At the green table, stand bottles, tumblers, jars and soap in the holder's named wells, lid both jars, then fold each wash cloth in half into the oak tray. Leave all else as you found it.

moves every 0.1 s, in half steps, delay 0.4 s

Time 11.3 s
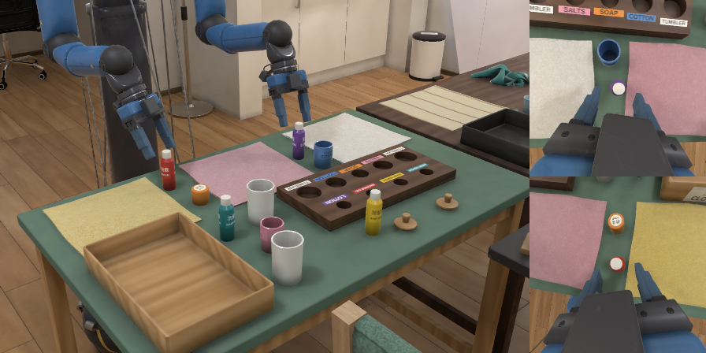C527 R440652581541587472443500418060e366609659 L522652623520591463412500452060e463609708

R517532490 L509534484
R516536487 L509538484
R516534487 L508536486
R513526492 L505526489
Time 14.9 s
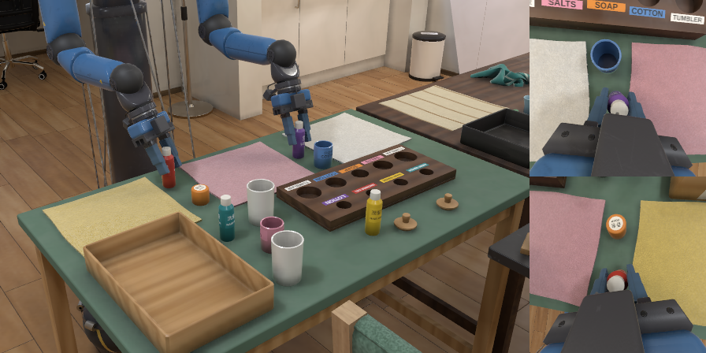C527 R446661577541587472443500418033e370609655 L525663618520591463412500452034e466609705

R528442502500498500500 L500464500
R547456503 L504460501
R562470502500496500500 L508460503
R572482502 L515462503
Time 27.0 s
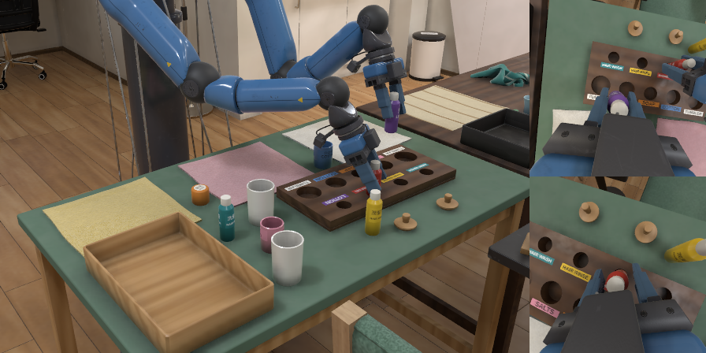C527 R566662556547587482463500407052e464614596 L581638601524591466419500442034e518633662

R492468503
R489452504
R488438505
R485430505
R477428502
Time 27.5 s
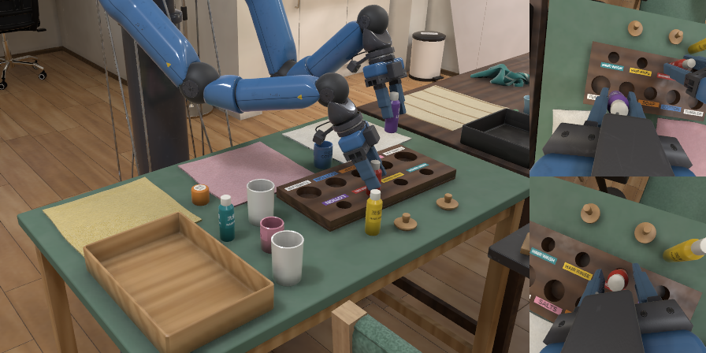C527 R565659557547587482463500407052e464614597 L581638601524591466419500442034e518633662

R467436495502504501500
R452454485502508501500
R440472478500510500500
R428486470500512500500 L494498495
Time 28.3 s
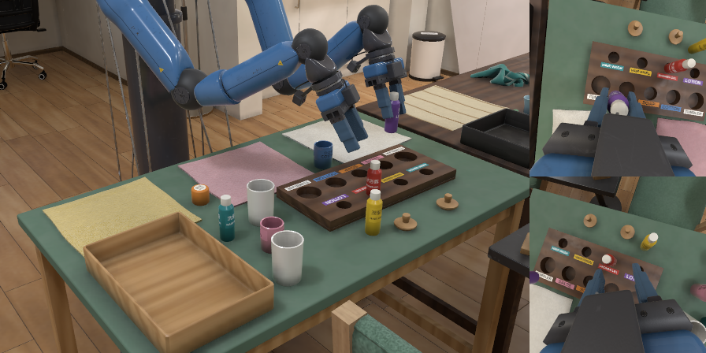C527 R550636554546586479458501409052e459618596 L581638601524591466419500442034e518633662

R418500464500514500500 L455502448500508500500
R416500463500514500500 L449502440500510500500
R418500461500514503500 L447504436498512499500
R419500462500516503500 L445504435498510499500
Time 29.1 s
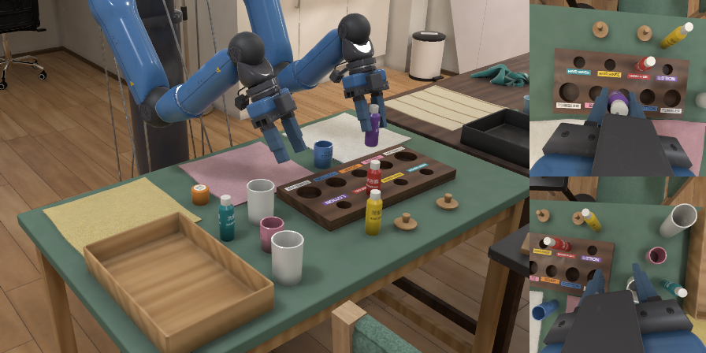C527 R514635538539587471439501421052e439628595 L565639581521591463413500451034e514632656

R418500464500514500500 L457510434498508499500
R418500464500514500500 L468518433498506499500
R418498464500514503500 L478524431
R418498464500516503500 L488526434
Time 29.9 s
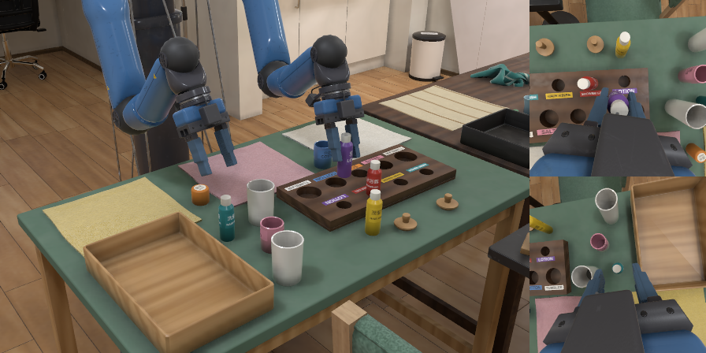C527 R477635522531588464423501436052e424633594 L546645552517591461408501462034e510627642

R419498465500514500500 L500526494
R421498466500514500500 L500524500
R425498468500514503500 L500516500
R438498474500512503500 L500508500
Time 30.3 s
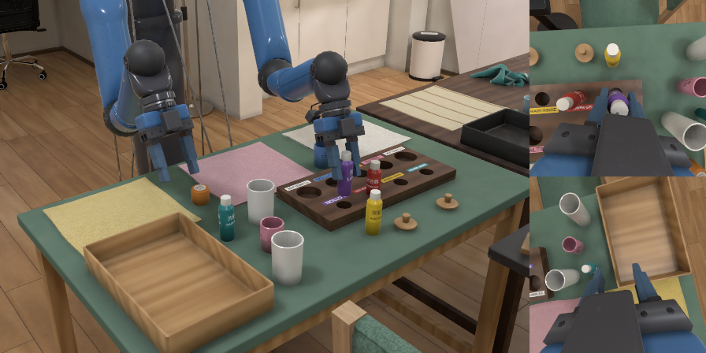C527 R459634513527588461417501445052e419633593 L546651543517591461408501462034e510624637

R452498480499508502500
R466498484500506500500 L500500503
R479498490500504500500
R490498497
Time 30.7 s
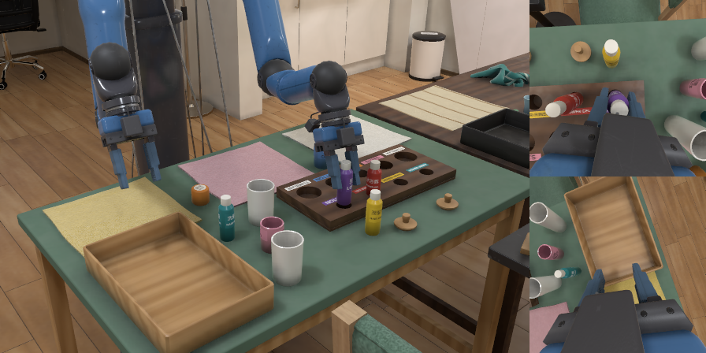C527 R442634506522588459412500453052e414633591 L546655542517590461408501462034e510625637

hold
R499500502
hold
R500500500
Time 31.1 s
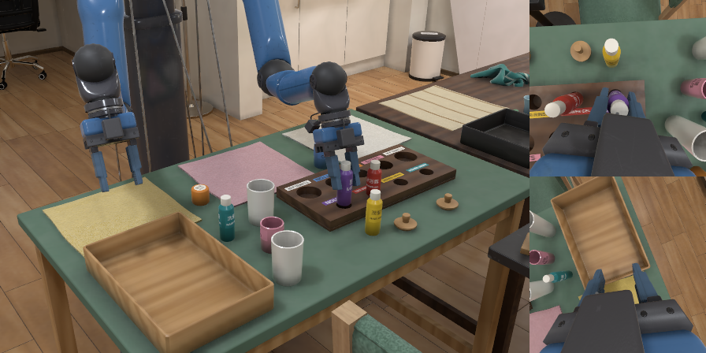C527 R435634503521588458410500457052e412633589 L546656543517590461408501462034e510625638

L500502500
L501506498
L501508498
L500506500
L499508502
L499512502
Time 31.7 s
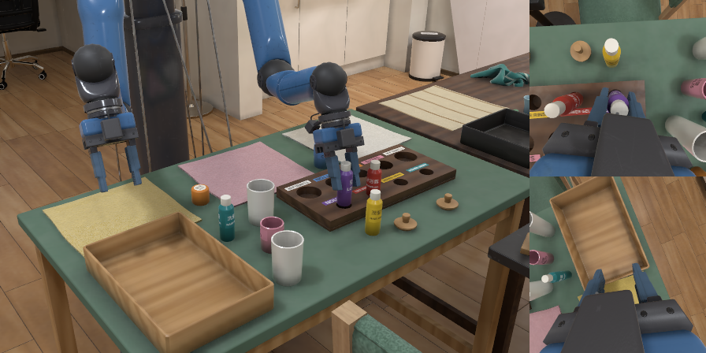C527 R435634503520588458410500457052e412633589 L546656542517590461408501462034e510625638

L500512500
L500512500
L500512500
L500510500
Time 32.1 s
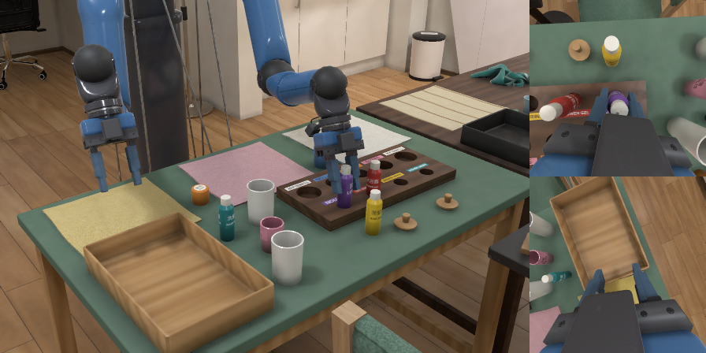C527 R435634503520588458410500457052e412633589 L546658542517590461408501462034e510625638

L500506500
hold
hold
L499500502500500500520
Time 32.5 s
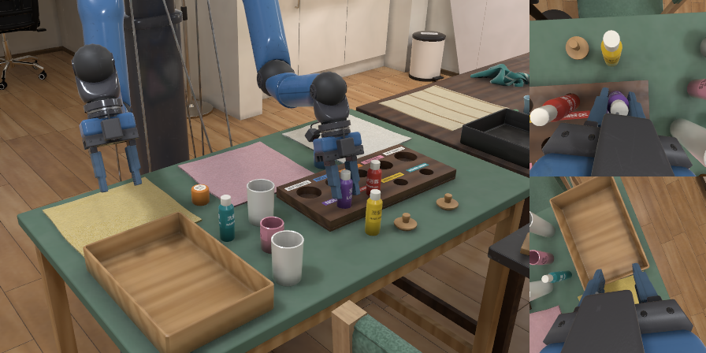C527 R435634503520588458410500457052e412633589 L546661542517591461408501462034e509626639

hold
hold
hold
hold
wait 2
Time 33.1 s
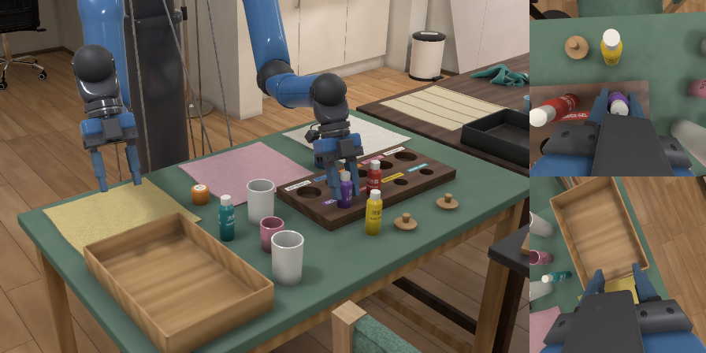C527 R435634503520588458410500457052e412633589 L546662542517590461408501462034e509626639

hold
L500492500
L499482502
L497466503
L498452506
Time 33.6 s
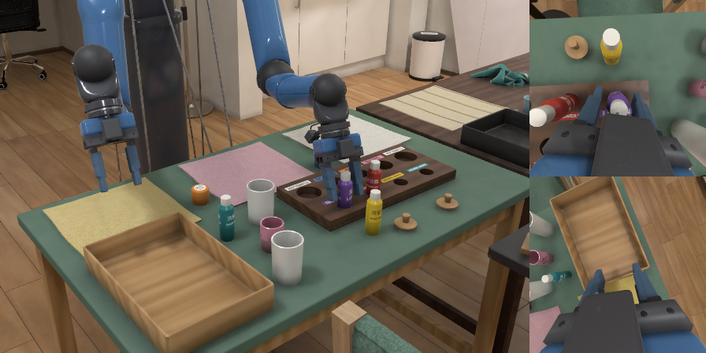C527 R435634503520588458410500457052e412633589 L546662542517590461408501462054e509626639

L496438507
L498432506
L508440491
L521454473
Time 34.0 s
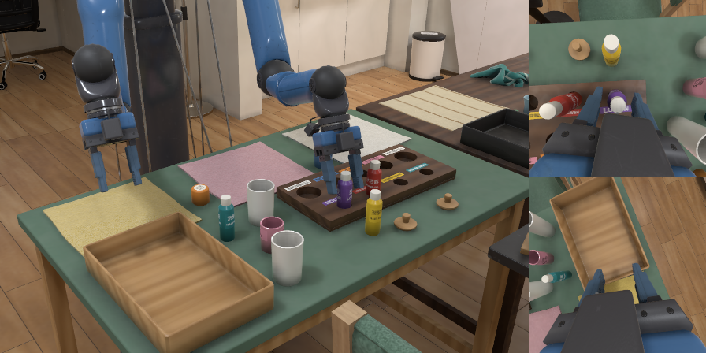C527 R435634503520588458410500457052e412633589 L545656543517590461408501462054e509626638

L536476455502500501500
L547496442
L544512446
L534524458
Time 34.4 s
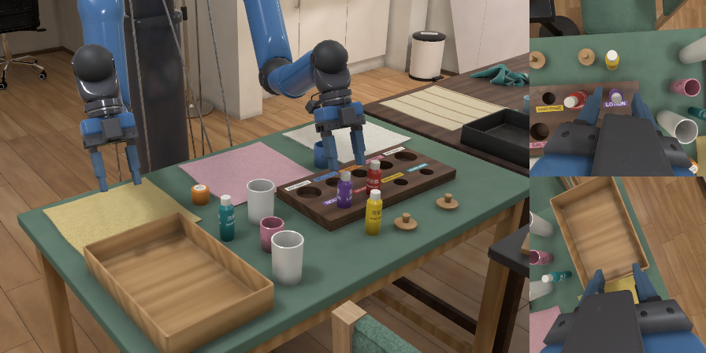C527 R435634503520588458410500457052e412633589 L546643542517590460408501462054e511623635

L522540474
L514552483
L509554489
L505550491
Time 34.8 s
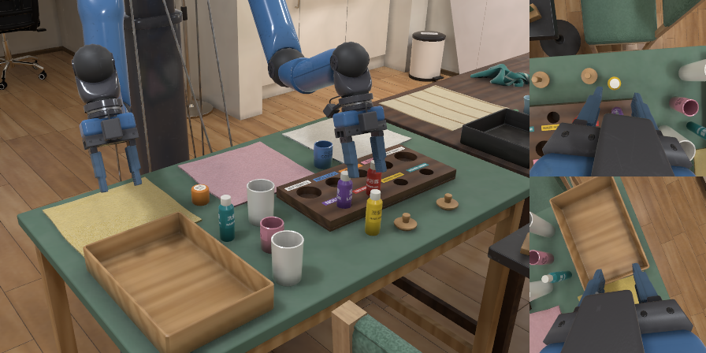C527 R435634503520588458410500457052e412633589 L555643530516591461408500462054e517614625

L504544493
L504538493
L504528493
L502520494
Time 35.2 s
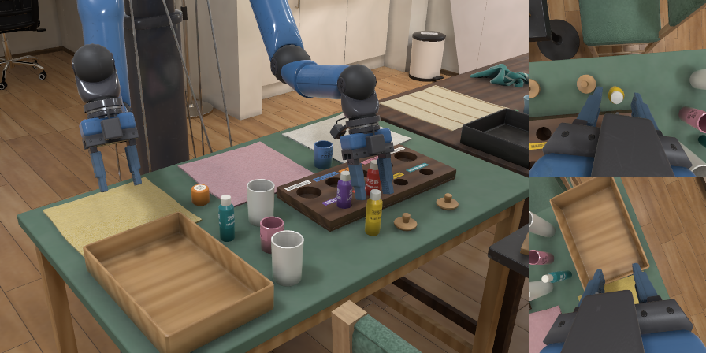C527 R435634503520588458410500457052e412633589 L558654527516591461408500462054e518612623

L501510498
hold
hold
hold
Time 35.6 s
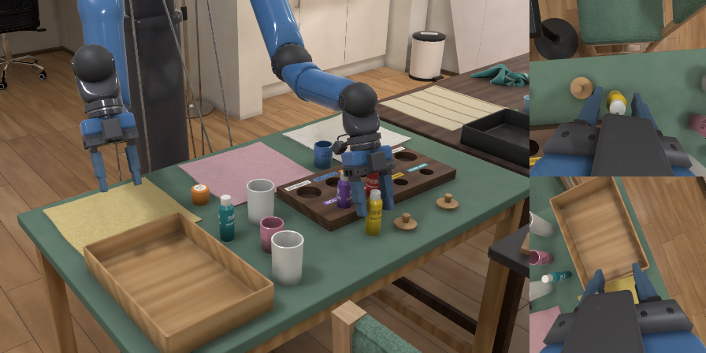C527 R435634503520588458410500457052e412633589 L559662525516591461408500462054e519610622

L500500500500500500494
hold
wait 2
L499498502500500500494
hold
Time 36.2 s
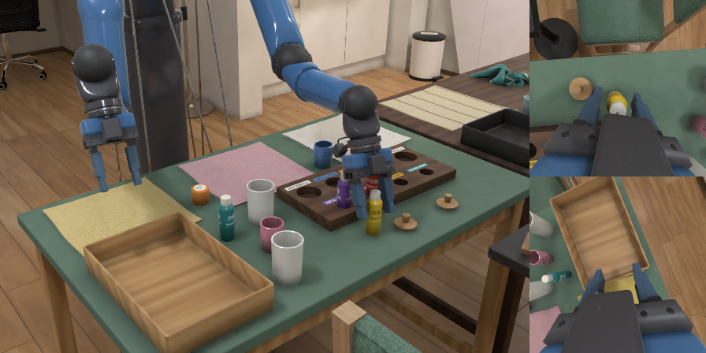C527 R435634503520588458410500457052e412633589 L559663525516591461408500462054e519610621

L500500500500500500494
hold
L500500500500500500494
hold
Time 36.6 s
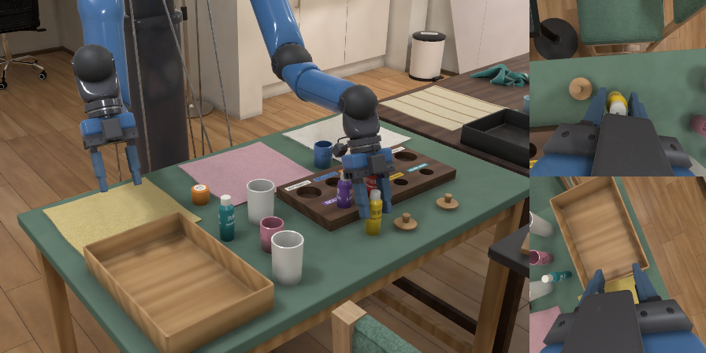C527 R435634503520588458410500457052e412633589 L559662525517591461408500462042e519610621

L500498500500500500494
hold
hold
hold
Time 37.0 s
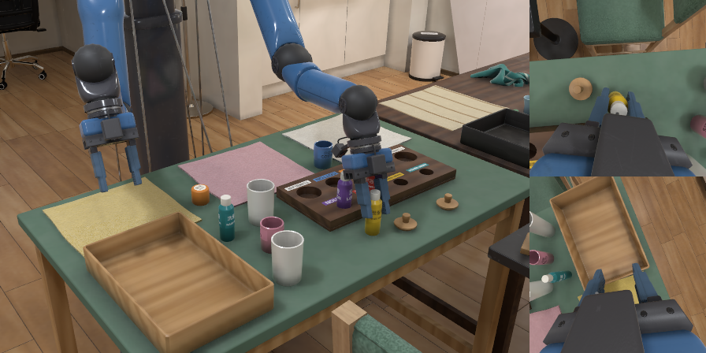C527 R435634503520588458410500457052e412633589 L559663525517591461408500462032e519610621

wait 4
L500490500
L502478501
L505466504
L509456508
L520456520500498500500
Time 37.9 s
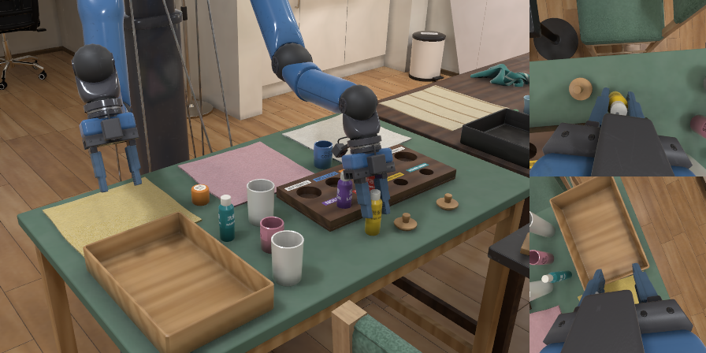C527 R435634503520588458410500457052e412633589 L559663525516591461408500462031e519610621

L535464533500494500500
L550472546502490501500
L561476555502488501500
L566478559500488500500
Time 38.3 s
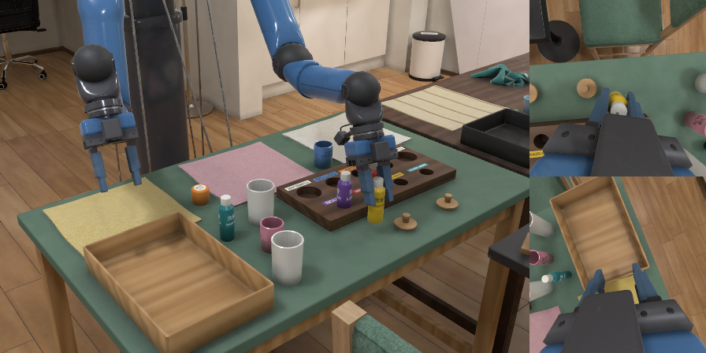C527 R435634503520588458410500457052e412633589 L561654526517590461408500462031e519610622

L563480562500490500500
L549484569500488500500
L534488574500488500500
L517496578501488498500
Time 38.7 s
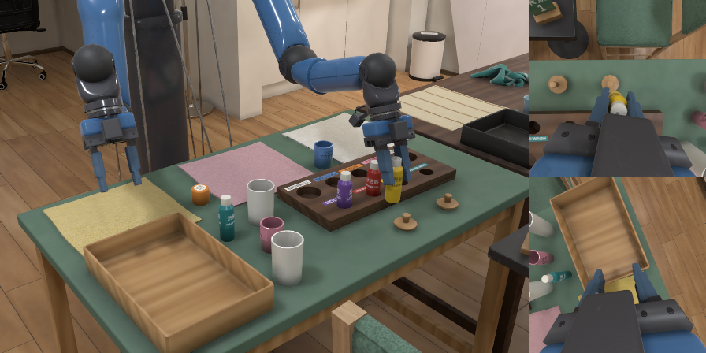C527 R435634503520588458410500457052e412633589 L573648536519591462411500455031e523612626

L508500580501488498500
L501502572500490500500
L499506557500492500500
L500512537
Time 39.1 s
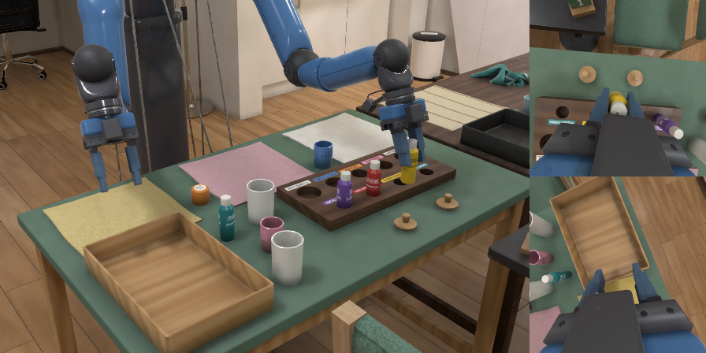C527 R435634503520588458410500457052e412633589 L582645550522591464415500448031e527617634

L499520520
L499526507
L500530503500498500500
L502524501
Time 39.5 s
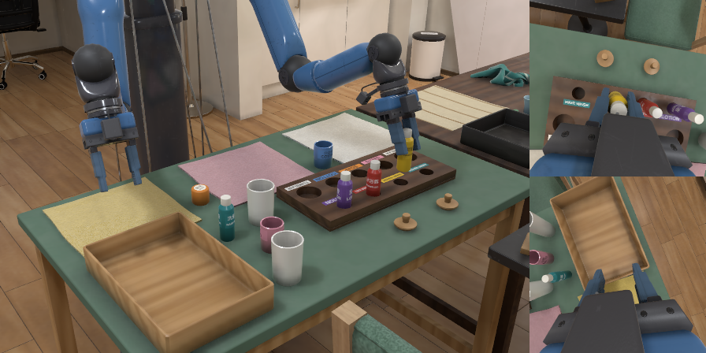C527 R435634503520588458410500457052e412633589 L583646567525590466419500441031e523624644

L499520502
hold
hold
L500498500
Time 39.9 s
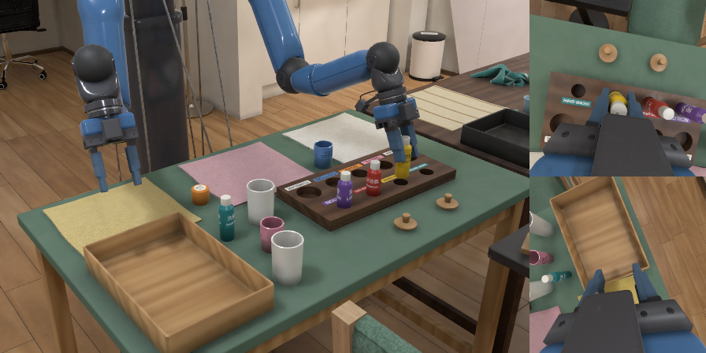C527 R435634503520588458410500457052e412633589 L583652568525591466420500441031e522626647

hold
L500500500
L500502500
L499504502
L499506502
L500508500
